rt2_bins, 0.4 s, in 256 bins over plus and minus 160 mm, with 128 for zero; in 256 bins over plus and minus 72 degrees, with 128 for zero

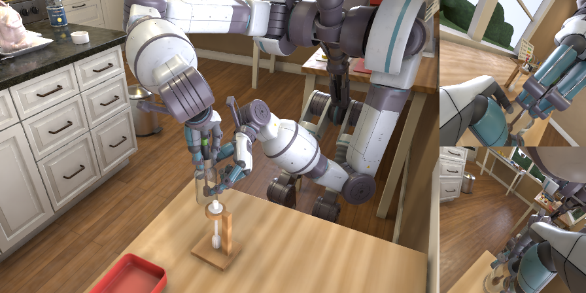R 664 -74 141, 0 1 -100, -96 -29 0, 33, tips 21 30 153, 30 84 154, 6 84 154. L 659 -68 62, 79 -39 -46, -42 -90 4, 32, tips 21 -21 153, 22 -92 154, 9 -56 79. Base. Camera 1212 386 636, -67 -50 -54, -59 80 -1

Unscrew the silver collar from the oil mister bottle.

0 129 128 129 128 128 177 216 128 128 128 128 128 128 128 128 128 128 128 128 128 128 128 218 128 128 128 128 128 128 128 128 128 128 128 128
